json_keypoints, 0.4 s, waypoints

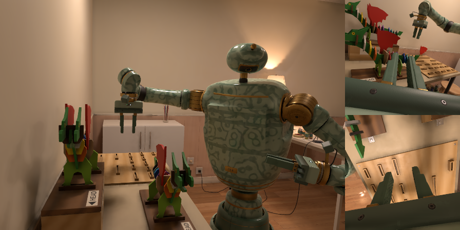R 492 -303 233, 1 0 -100, 82 -57 1, 36. L 388 245 213, 40 -90 16, -92 -40 1, 17. Base. Camera 1151 506 428, -75 -65 -12, -66 75 4
{"right": {"points": [490.1, -303.4, 352.5, 469.1, -287.1, 232.2, 514.7, -319.1, 232.8]}, "left": {"points": [340.0, 353.6, 194.3, 371.0, 237.8, 213.5, 404.5, 252.5, 213.3]}, "base": [0.0, 0.0, 0.000]}

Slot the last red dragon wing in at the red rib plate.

{"right": {"points": [463.9, -448.4, 326.8, 443.8, -433.1, 206.2, 489.2, -465.3, 207.4]}, "left": {"points": [340.2, 353.8, 194.1, 371.2, 238.0, 213.4, 404.7, 252.7, 213.2]}}
